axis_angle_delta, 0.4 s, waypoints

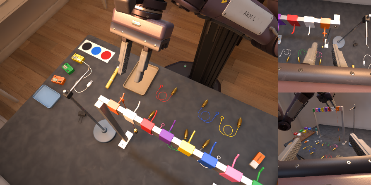R 286 -106 386, 19 98 -7, 97 -20 -11, 110. L 436 320 390, 46 37 -81, 62 -79 0, 32. Camera 462 542 721, -7 -45 -89, -94 34 -10

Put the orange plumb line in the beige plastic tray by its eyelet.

right position: -0.1 0.1 0.0; rotation: -0.85 -0.47 0.25 0.1
left position: -0.1 0.2 0.0; rotation: -0.26 0.02 -0.97 0.2
